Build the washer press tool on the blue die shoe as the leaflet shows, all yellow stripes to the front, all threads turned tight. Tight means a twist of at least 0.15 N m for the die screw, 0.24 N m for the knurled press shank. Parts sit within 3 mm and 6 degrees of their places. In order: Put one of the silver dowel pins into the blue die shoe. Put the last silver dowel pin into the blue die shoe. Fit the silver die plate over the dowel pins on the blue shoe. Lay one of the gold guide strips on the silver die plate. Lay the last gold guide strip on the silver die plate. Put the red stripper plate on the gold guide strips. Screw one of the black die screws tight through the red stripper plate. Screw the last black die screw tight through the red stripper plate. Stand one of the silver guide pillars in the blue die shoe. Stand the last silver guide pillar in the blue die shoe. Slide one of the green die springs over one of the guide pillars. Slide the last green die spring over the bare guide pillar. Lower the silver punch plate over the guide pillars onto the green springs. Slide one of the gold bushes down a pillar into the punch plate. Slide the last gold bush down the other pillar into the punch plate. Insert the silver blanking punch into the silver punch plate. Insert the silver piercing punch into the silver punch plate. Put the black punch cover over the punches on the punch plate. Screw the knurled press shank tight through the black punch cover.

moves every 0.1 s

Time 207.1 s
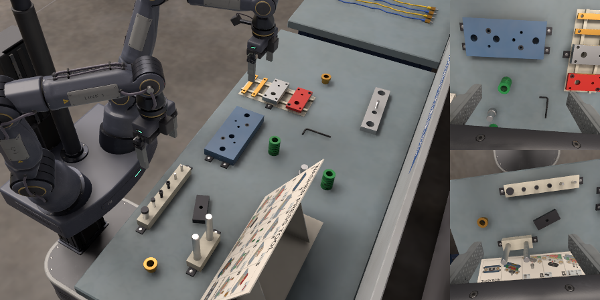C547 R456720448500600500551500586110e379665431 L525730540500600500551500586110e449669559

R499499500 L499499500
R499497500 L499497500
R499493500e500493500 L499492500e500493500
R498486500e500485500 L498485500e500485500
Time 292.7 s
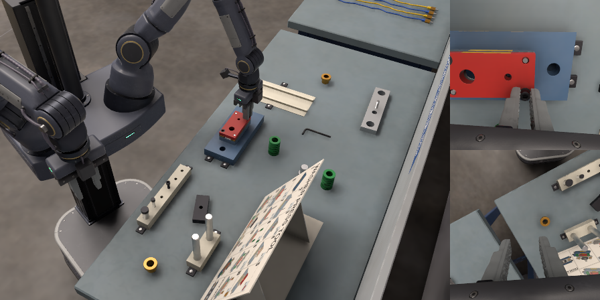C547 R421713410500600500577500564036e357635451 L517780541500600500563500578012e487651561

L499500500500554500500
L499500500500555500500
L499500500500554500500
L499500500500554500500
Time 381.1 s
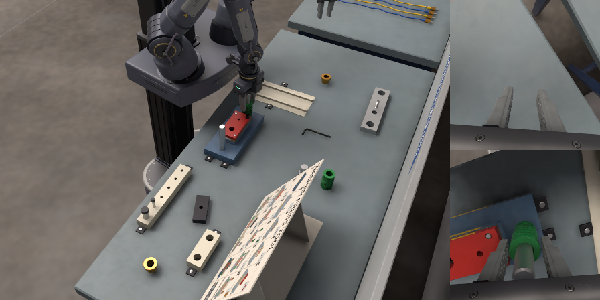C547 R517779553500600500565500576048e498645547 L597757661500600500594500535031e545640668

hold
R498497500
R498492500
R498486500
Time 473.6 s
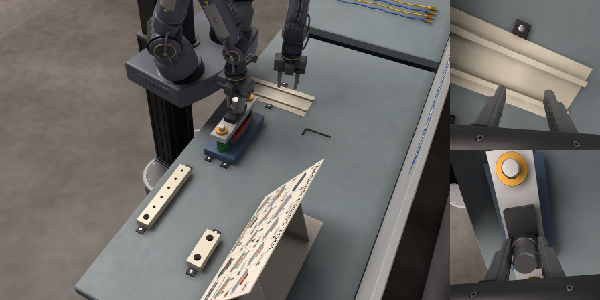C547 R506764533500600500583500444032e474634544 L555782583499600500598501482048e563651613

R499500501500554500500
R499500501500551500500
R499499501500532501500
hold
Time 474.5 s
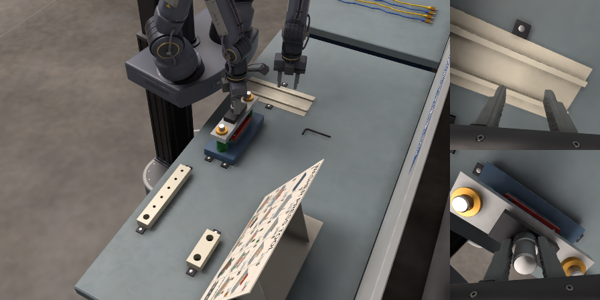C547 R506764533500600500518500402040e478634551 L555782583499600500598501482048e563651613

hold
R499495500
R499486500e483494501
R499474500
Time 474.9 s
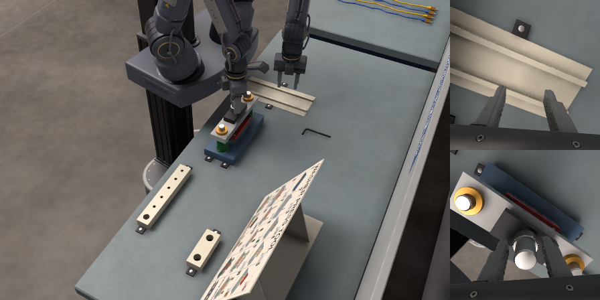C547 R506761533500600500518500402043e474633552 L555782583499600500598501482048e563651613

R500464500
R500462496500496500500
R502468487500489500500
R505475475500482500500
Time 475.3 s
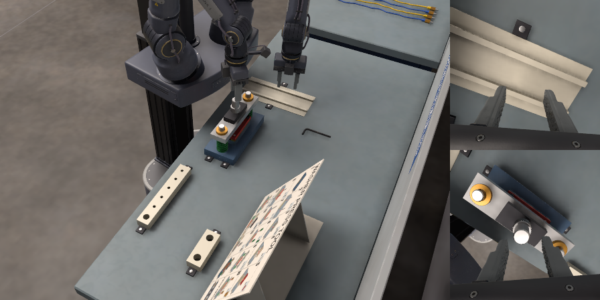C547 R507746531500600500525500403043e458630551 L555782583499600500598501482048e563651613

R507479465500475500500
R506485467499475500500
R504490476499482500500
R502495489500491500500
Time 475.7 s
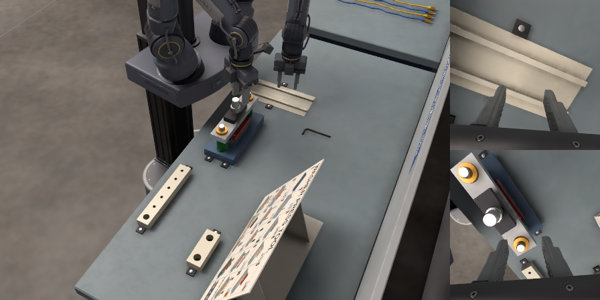C547 R509739517500600500555500417043e456630546 L555782583499600500598501482048e563651613

R500498496
R500499500499499500500
hold
R499500501500500500500
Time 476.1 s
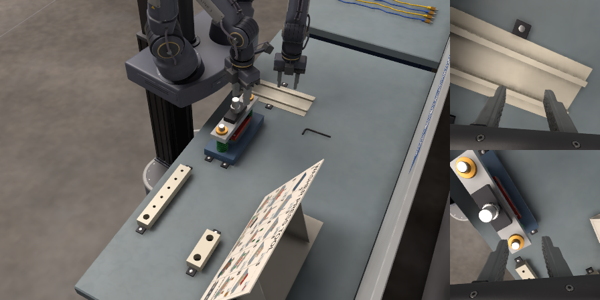C547 R510739516500600500558500419043e456630546 L555782583499600500598501482048e563651613

hold
hold
hold
hold
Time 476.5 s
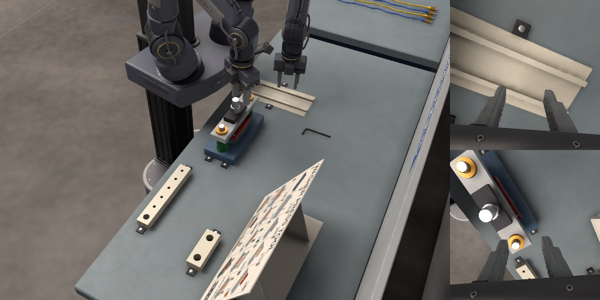C547 R510739516500600500558500418043e456630546 L555782583499600500598501482048e563651613

hold
hold
hold
hold
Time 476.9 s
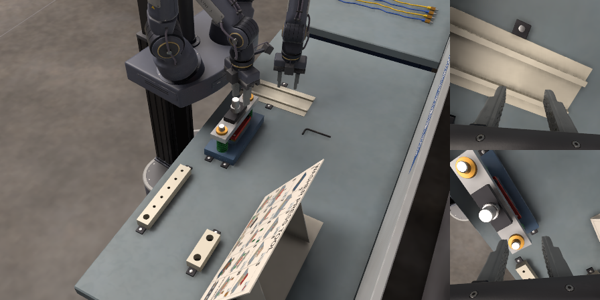C547 R510739516500600500558500418043e456630546 L555782583499600500598501482048e563651613

done
